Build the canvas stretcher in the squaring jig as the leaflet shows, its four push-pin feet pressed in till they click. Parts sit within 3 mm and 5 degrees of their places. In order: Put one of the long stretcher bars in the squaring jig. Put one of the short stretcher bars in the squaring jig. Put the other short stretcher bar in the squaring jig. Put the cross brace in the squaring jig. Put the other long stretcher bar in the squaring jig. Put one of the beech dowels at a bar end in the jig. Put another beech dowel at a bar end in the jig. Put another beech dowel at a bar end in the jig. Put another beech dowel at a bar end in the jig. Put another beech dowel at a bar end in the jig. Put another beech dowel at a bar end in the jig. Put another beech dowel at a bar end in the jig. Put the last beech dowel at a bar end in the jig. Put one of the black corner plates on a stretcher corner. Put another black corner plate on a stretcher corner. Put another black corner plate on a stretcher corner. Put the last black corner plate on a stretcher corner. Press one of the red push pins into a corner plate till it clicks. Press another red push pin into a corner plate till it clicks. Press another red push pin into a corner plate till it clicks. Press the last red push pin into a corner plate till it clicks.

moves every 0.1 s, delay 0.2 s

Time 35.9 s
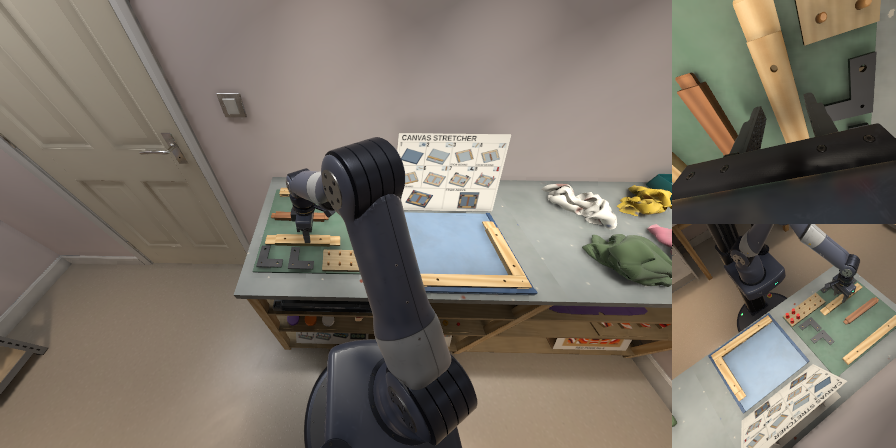C549 R477660372500600500498500400050e508550313

R501511499
R501505499500501500460
R501501500500501500460
R501500500500500500460
R501499499500500500490
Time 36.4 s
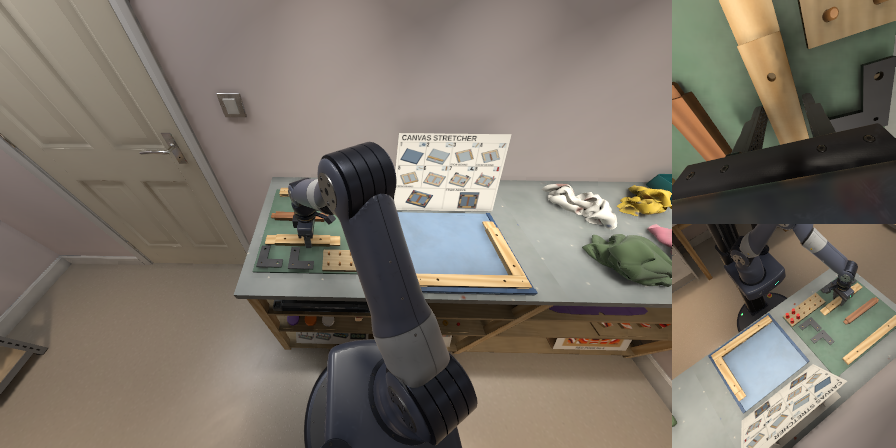C549 R477666372500600500497500400040e507553315

R501498499500500500490
R501488499500500500490
R502476499501499501500
R510464498501495501500
R522457497500490500500
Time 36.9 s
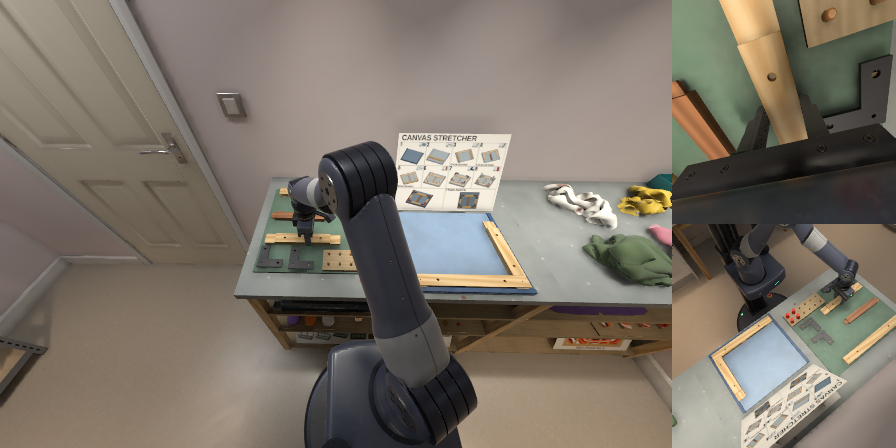C549 R477663372500600500497500400039e507552314

R537461496500483500500
R550472495500477500500
R558481495500473499500
R560487495500471499500
R560492496500471499500
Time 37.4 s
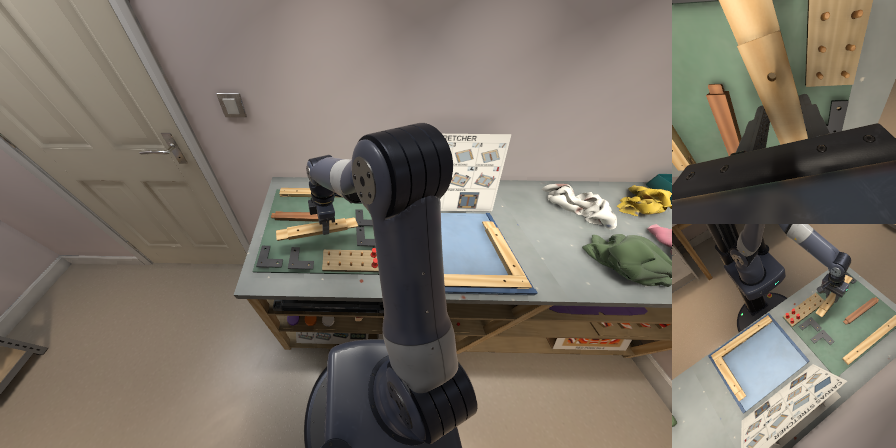C549 R494645370499600500527501404039e519541305

R562495498500470499500
R563499501500470500500
R562502504500471500500
R562505507500470499500
R561507509501470499500
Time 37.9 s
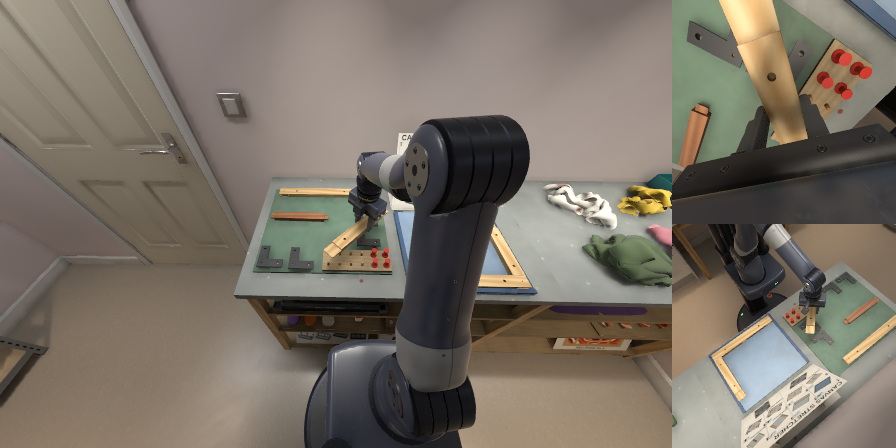C549 R527642369499600500573501432039e533536300

R559511510501471499500
R557515511500473499500
R552523511500475499500
R545531509501478499500
R531532506501485499500
